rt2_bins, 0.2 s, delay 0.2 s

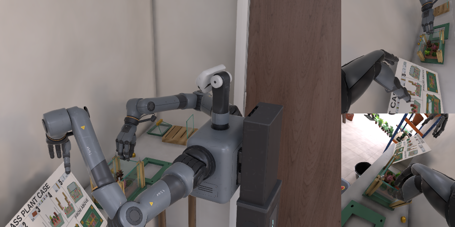R 465 12 156, -1 8 -100, -4 100 8, 16, tips 17 30 124, 25 63 125, 6 63 124, -13 40 66. L 450 400 333, 1 -1 -100, -76 64 -1, 96, tips 17 13 122, 29 -106 123, 6 -107 125, -18 -107 121. Camera -451 1290 1015, 44 -81 -39, -88 -47 -3

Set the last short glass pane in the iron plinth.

0 126 89 130 126 128 100 212 128 128 128 128 128 128 128 128 128 128 128 128 128 128 128 128 128 128 0 128 128 128 128 128 128 128 128 128 128 128 128
